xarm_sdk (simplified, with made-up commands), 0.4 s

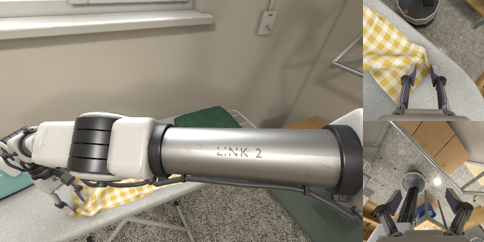R 564 -247 1330, 0 0 -100, 0 -100 0, 96. L 31 809 909, -6 -41 -91, -99 14 0, 34. Camera -124 451 1461, 72 24 -64, 35 -94 4
right.set_servo_cartesian([563.7, -246.7, 1330.0, 179.9, 0.1, 0.0])
right.set_gripper_position(850)
left.set_servo_cartesian([30.8, 809.4, 908.5, 179.7, -24.7, -97.8])
left.set_gripper_position(299)

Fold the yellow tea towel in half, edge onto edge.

right.set_servo_cartesian([563.4, -246.8, 1330.1, 179.9, 0.1, 0.0])
left.set_servo_cartesian([27.9, 808.8, 922.7, 179.9, -25.9, -99.9])
